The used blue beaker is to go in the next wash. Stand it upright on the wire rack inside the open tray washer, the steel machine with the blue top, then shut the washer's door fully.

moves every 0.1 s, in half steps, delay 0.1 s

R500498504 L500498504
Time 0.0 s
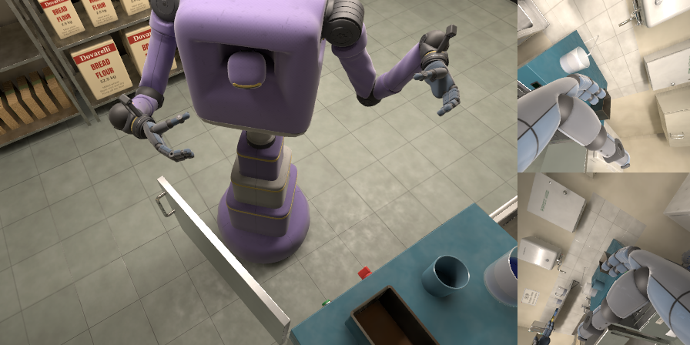C557 R450669385598483506510523403082t517489604i526592607m507592607e402716466 L600656401428482433442461572083t517511604i526408607m507408607e591722471

E509490
E530466
R498498502 E555437
E571418
E568421
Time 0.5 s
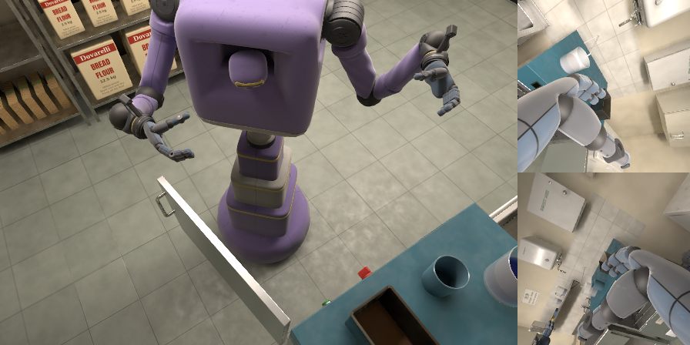C557 R450669385598483506510523403082t517489604i526592607m507592607e402716466 L600656402428482433442461572083t517511604i526408607m507408607e591722471

E547445
hold
hold
hold
hold
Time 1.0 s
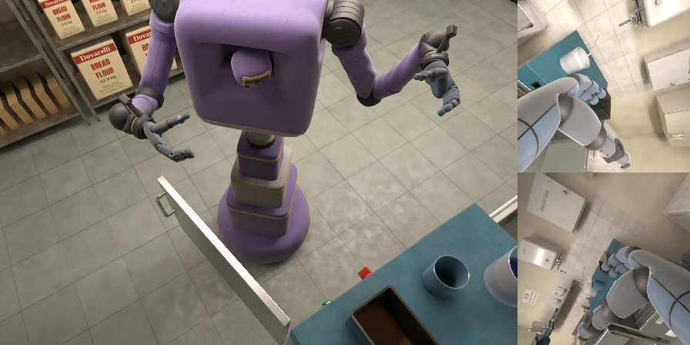C557 R450669385598483506510523403082t517489604i526592607m507592607e402716466 L600656401428482433442461572083t517511604i526408607m507408607e591722471

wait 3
Lt500503499i500497499m500497499
Lt500510495i500490494m500490494
Lt499515491i500485491m500483490
Lt499516488i500484488m500484488
Li500488490m500489491
Lt499506494i500494494m500494494
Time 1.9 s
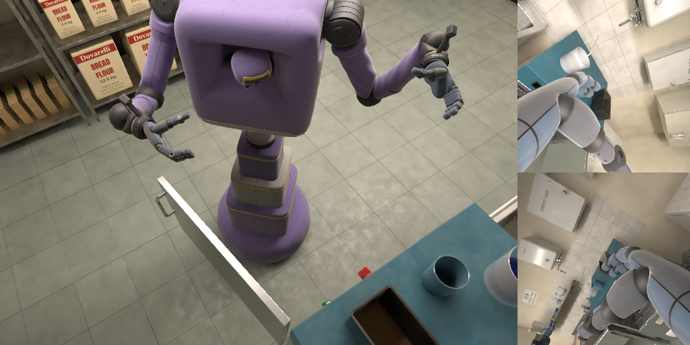C557 R450669385598483506510523403082t517489604i526592607m507592607e402716466 L600656401428482433442461572083t516527594i526391596m507391596e591722471

Lt501503497
hold
L499498502
L499500491501500498500t501500500i500500501m500500501
L501502479501500496500
L505506462504500495500t500497502i500503502m500501501
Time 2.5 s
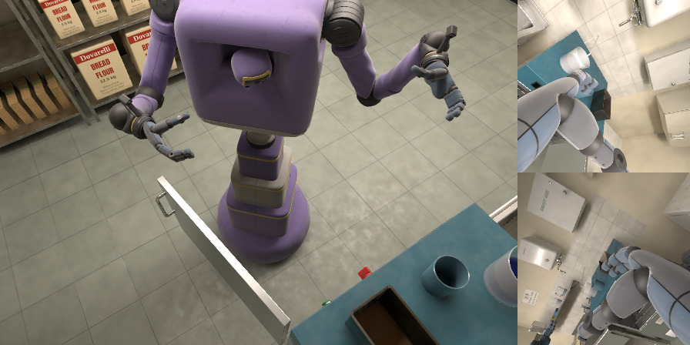C557 R450669385598483506510523403082t517489604i526592607m507592607e402716466 L600656400428483433442461572083t517531590i526387592m507387592e591722471

L508510443505500493500t500499502i500502502m500502502
L509516427507498488500t500496503i500504502m500502501
L510520414511498483500t500500501i500502502m500502502
L509522410514498479500t500497502i500504502m500502501
L509524410517498476500t499500500i500501502m500501502
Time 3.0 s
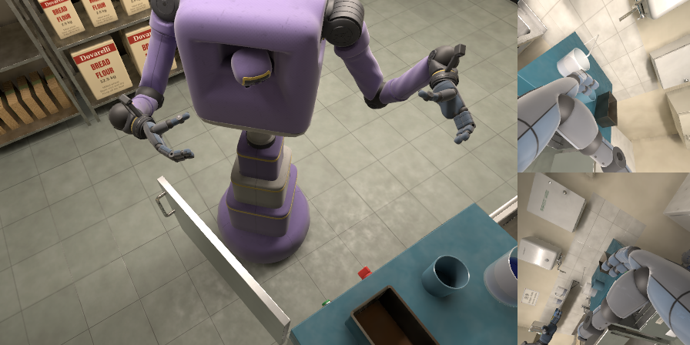C557 R450669385598483506510523403082t517489604i526592607m507592607e402716466 L602661383427494432438463569083t517528593i526390594m507390594e597719464

L509526416518498473500t500498501i500503502m500501501
L507528422519496471500t500492504i500508503m500504502
L506526425519496471500t500500499i500502501m500501501
L505524432521496471500t500497502i500505502m500502501
L503524437521498471500t500503499i500499500m500499500
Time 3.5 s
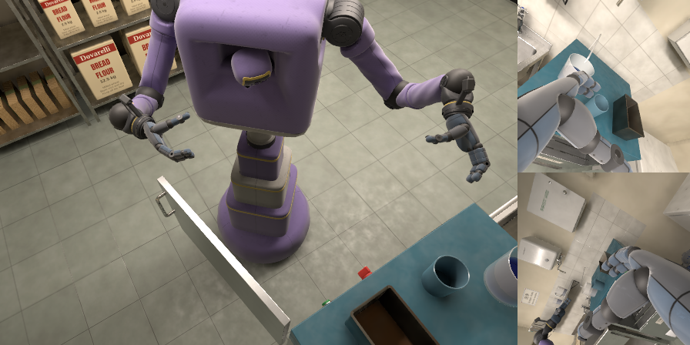C557 R450669385598483506510523403082t517489604i526592607m507592607e402716466 L604670359430523432429468562083t517523596i526395597m507395597e608708454

L502522441519498471500t500497503i500505502m500502501
L501522445519498471500t500502500i500499500m500499500
L502522448519498471500t500496502i500505502m500502501
L500524451519498471500t500502499i500498500m500498500
L500522451520496469500t500501499
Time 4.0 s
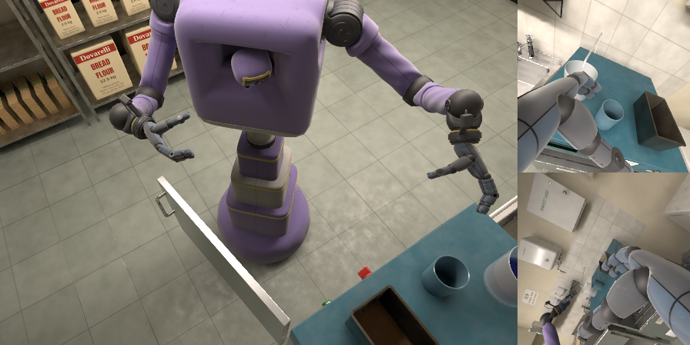C557 R450669385598483506510523403082t517489604i526592607m507592607e402716466 L605678342442554439421477556083t517523597i526396598m507396598e617695444

L500522453519496471500i500498500m500498500
L501522456519498471500
L500522460521498471500t500500501i500501500m500501500
L500520460519498471500
L498518463516498474500t500499501i500501501m500501501
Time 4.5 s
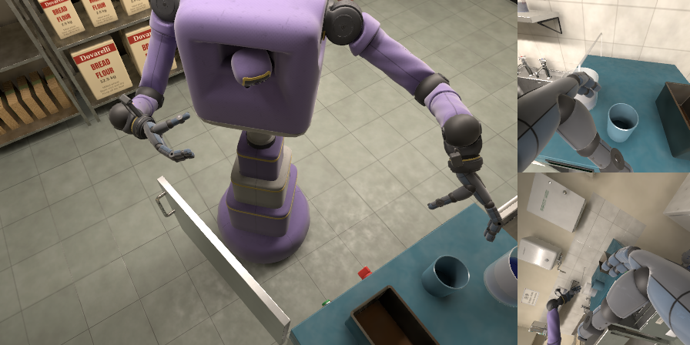C557 R450669385598483506510523403082t517489604i526592607m507592607e402716466 L606685329461578451415490551083t517524596i526395599m507395599e617682431

L496516471514498479500t500499500
L497510480510500484500
L498506487507500488500
hold
L497498501
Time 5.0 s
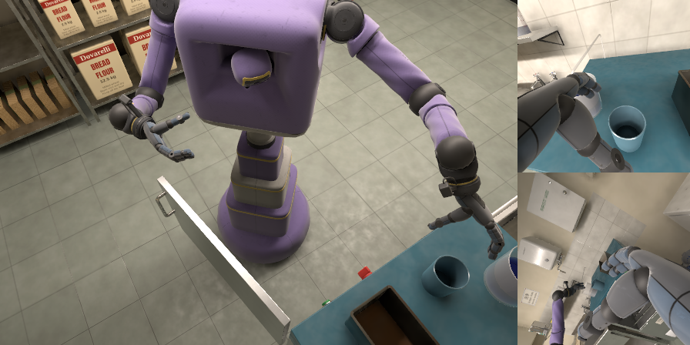C557 R450669385598483506510523403082t517489604i526592607m507592607e402716466 L607690322477589461413500550083t517523597i526396599m507396599e610681421

hold
hold
L497496503
hold
hold
L495492507
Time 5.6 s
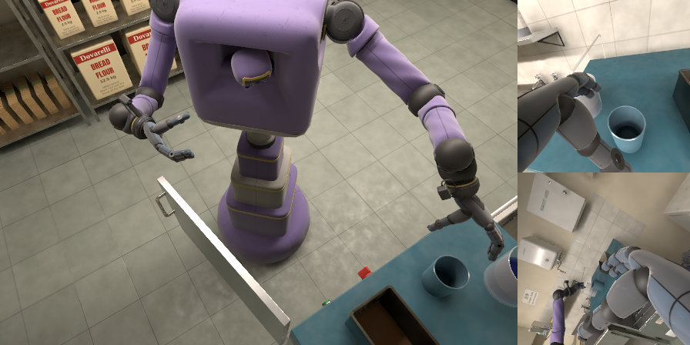C557 R450669385598483506510523403082t517489604i526592607m507592607e402716466 L606690321478589461413500550083t517523597i526396599m507396599e610681420

hold
hold
hold
L501508498i500501500m500501500
L503520491t500498502i500502501m500502501
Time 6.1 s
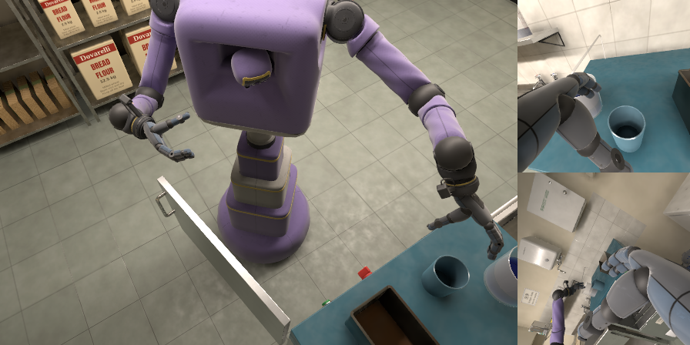C557 R450669385598483506510523403082t517489604i526592607m507592607e402716466 L606690321478589461413500550083t517523597i526396599m507396599e610681420

L506534483t500497502i500504502m500503501
L506546477t500499501i500503502m500503502
L503556474t500497501i500503501m500501501
L502562471t500491504i500507502m500503501
L496558475t500498501i500501500m500501500
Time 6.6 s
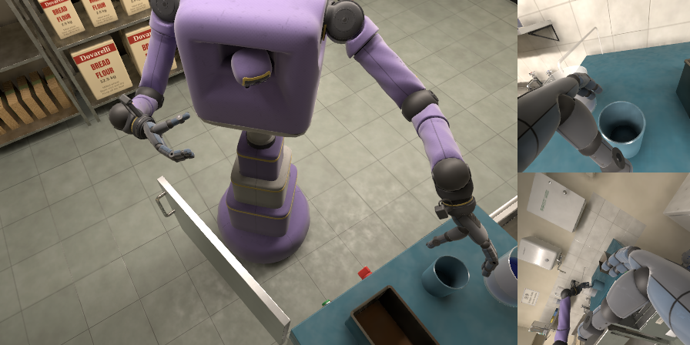C557 R450669385598483506510523403082t517489604i526592607m507592607e402716466 L608703315477589461413500550083t517520599i526399601m507399601e606684418

L490550480t500497502i500505502m500502501
L490536486t500504499i500499501m500499501
L493524491t500499500i500501501m500499500
L494512498t500489503i500509502m500504501
L497502501t500500499i500499500m500499500e499494496
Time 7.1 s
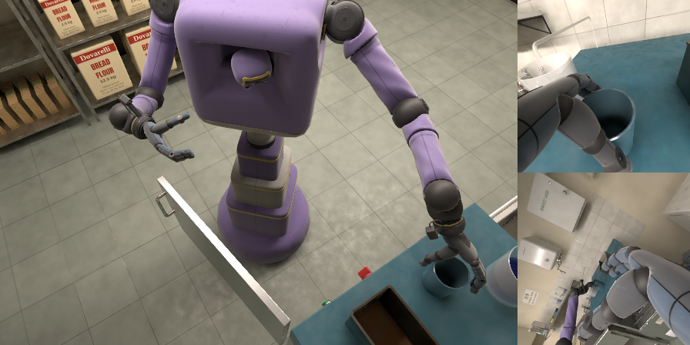C557 R450669385598483506510523403082t517489604i526592607m507592607e402716466 L606715310477589461413500550083t517517601i526402603m507402603e600688415

Li500498500m500498500
Lt500506498i500503502m500503502
Li500512503m500512503
Li500512503m500512503
Li500509501m500509501
